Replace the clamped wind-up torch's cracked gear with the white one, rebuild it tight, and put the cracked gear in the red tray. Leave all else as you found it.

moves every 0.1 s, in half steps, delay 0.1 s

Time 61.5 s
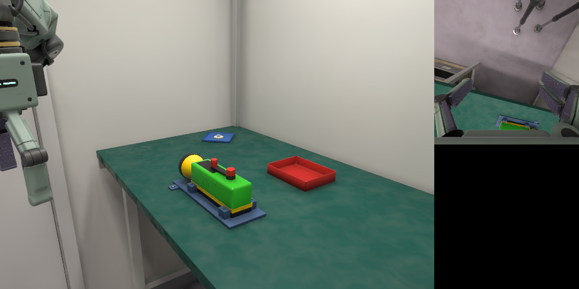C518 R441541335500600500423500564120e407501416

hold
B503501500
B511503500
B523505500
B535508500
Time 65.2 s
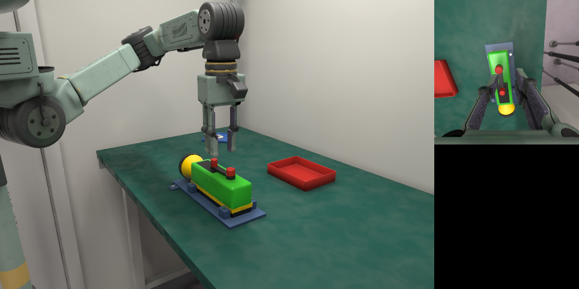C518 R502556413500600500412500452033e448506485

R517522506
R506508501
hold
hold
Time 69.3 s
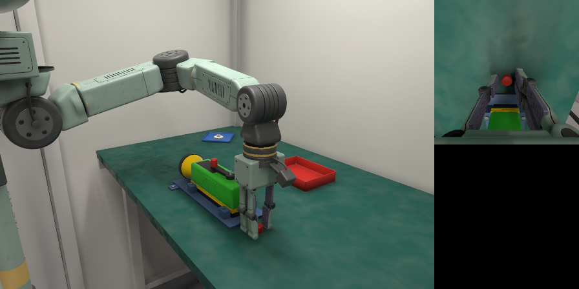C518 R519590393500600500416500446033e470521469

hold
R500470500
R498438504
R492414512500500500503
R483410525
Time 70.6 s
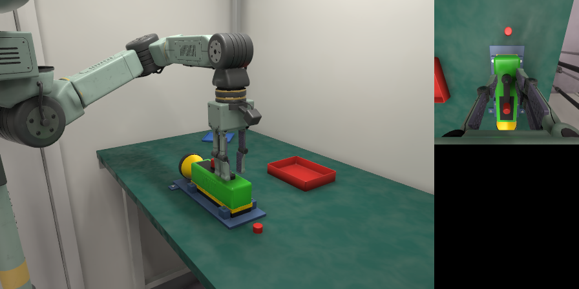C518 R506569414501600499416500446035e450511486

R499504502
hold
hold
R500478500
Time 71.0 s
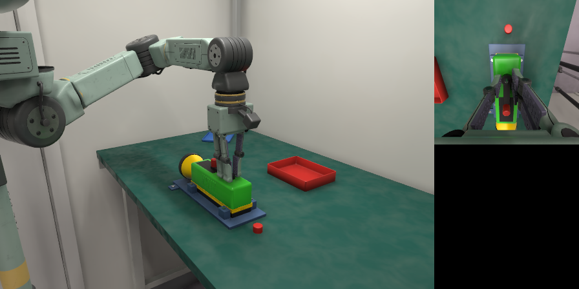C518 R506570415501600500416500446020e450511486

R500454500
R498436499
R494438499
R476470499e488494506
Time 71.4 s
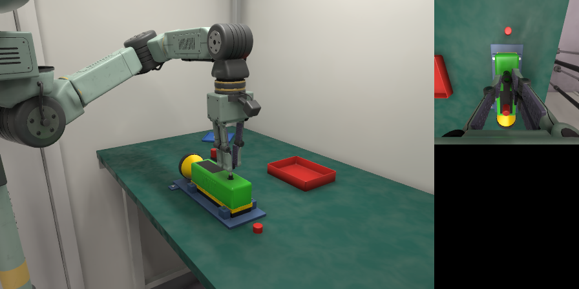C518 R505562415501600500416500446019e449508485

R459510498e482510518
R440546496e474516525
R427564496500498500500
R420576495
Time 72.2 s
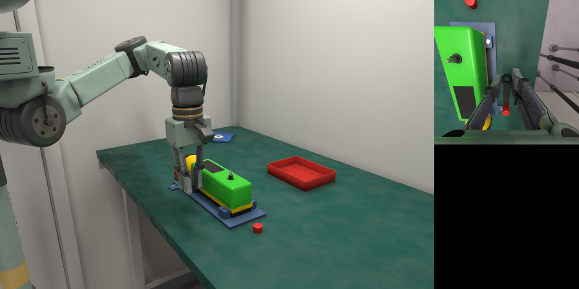C518 R483579413501600500416501445019e440513493

R491546500
R498528499
R500516500500500500515
hold
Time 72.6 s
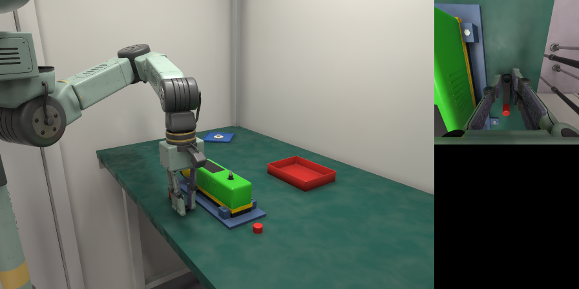C518 R480590413501600500416500445019e440517494

hold
hold
hold
hold
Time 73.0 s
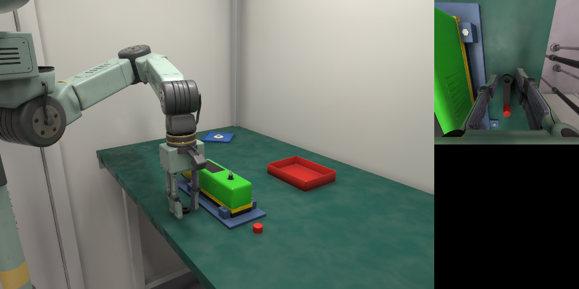C518 R480590413501600500416501445034e440518494

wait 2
R500474500
R500444500
R500416500
R502408501500500500535
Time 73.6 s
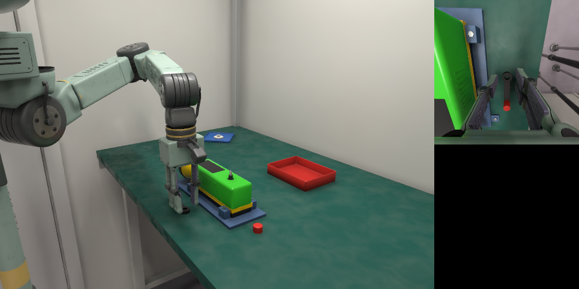C518 R480585413501600500416501445034e439515494

R515418510
R533436520
R557462534
R576478545499502502500
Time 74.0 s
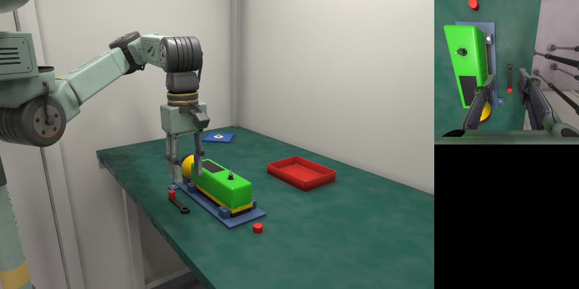C518 R483568415501600500416501445046e436509493

R576496545
R560512536
R538538523503500499500e514526502
R516560508
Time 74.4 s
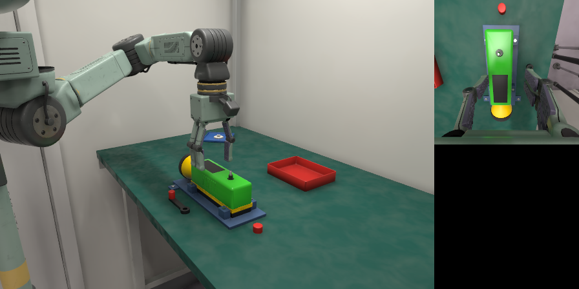C518 R497567424500600499416499446069e439511493

R502556501
R498540499501500498476
R500520500
R500510500
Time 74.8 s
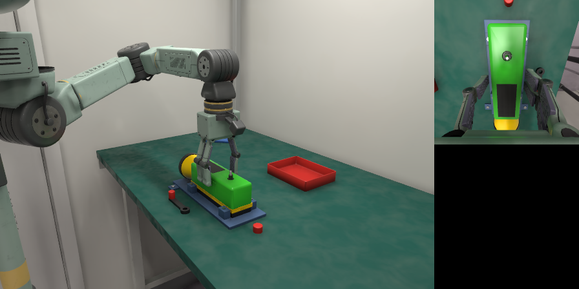C518 R499577425500600500416500446069e441517494

hold
hold
hold
hold
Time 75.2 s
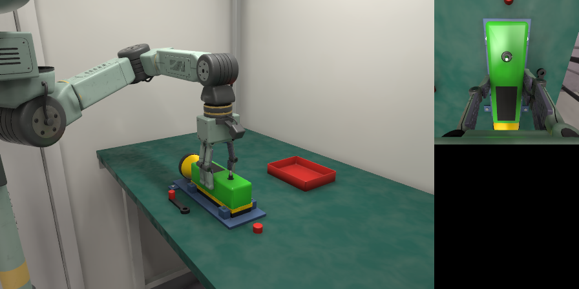C518 R499578425500600500416500446055e441517494

hold
R500494500
R500488500
R500482500
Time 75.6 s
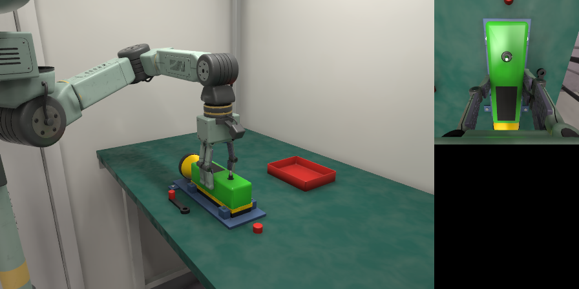C518 R499578425500600500416500446055e441517494

R500474500
R500466500
R500472500
R500490500
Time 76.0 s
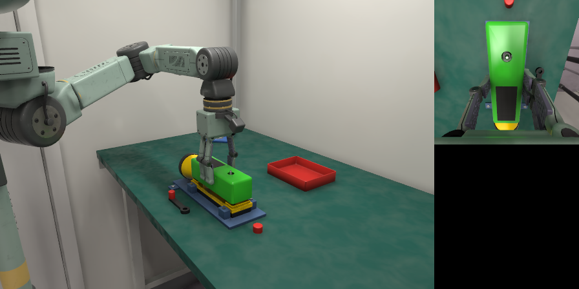C518 R499574425501600500416501446055e440515493

R500496500
hold
hold
R500478500
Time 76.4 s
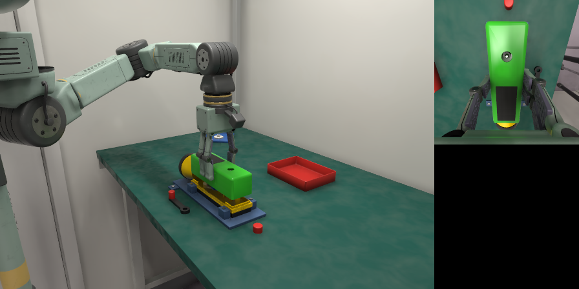C518 R499572425501600500416501446055e440514493

R500452500
R500434500
R500432500
R503430499
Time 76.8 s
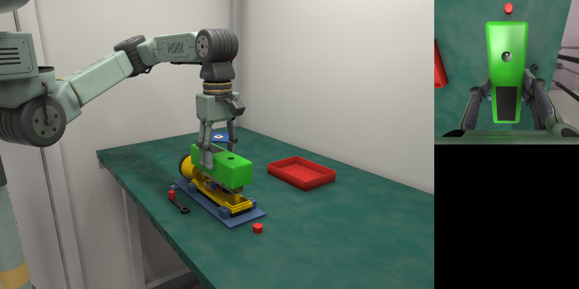C518 R499564425501600500416501446055e439511492

R510436494
R533472483
R556510471
R575538460
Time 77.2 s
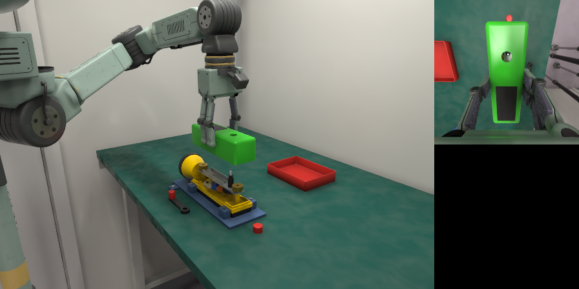C518 R502553423501600500416500446055e441505489

R583548456
R584552454
R587554453
R587554453
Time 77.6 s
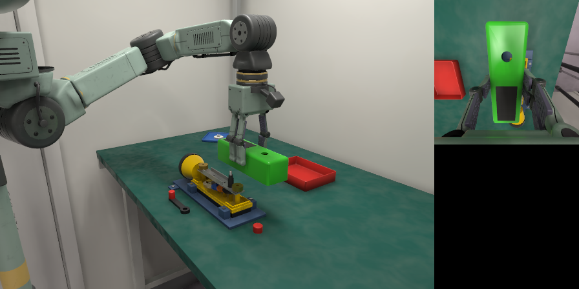C518 R519562414499600500416499446055e456509479

R584556454
R575566460
R562574468
R538566481
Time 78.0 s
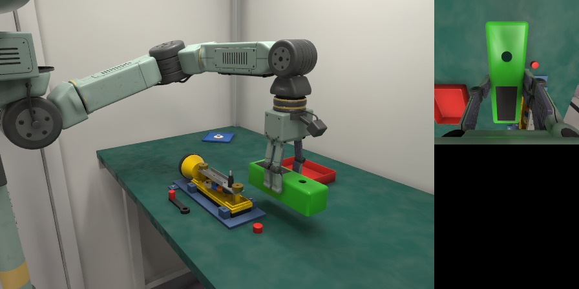C518 R537576404499600500416500446055e472518464

R518548491
R504530500
R500518500498500499515
hold
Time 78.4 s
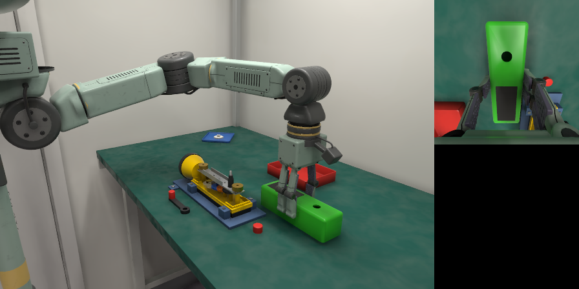C518 R541584402500600500416500446055e474522463

R500502500
hold
hold
hold
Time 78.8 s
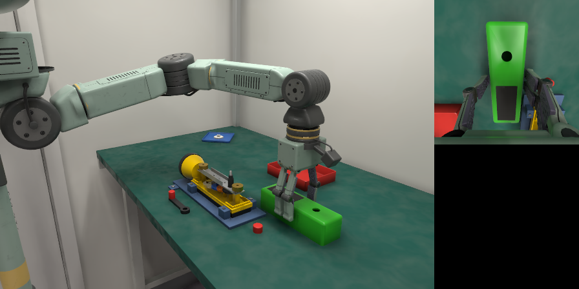C518 R541585402500600499416500446070e474523463

hold
hold
R500472500
R497444501500500500461
R488428503
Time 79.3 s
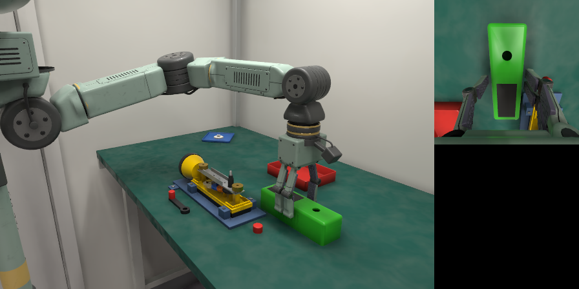C518 R541582402501600499416500446070e474522463

R471430504500504500500
R442444510500518500500
R416458513500532500500
R400466519502540501500
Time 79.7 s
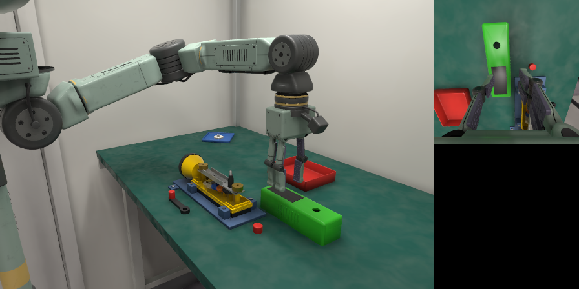C518 R530568404501600499410501456038e467513470

R398468518502544501500
R413482516501534503500
R432500512499520502500e469510536
R459532507499510502500e486524524
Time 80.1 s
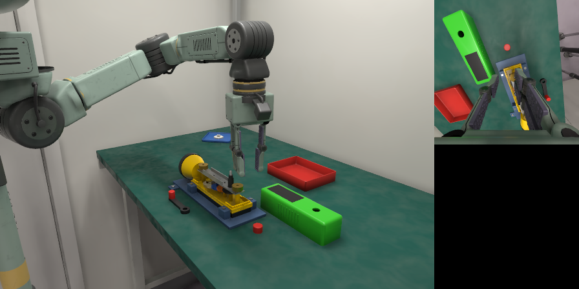C518 R513563407501600500403501477031e459511478

R484556501
R496556498
R500540500
R499520502
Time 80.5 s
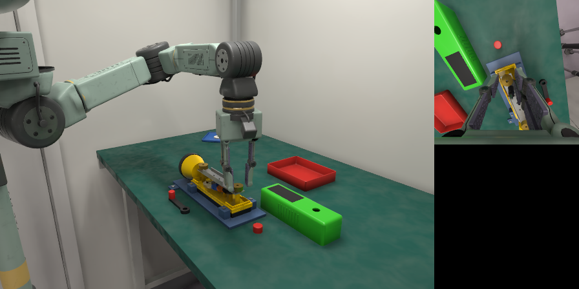C518 R510573408501600500402501480031e457516482

hold
hold
R501500498500500500482
hold
R500500500
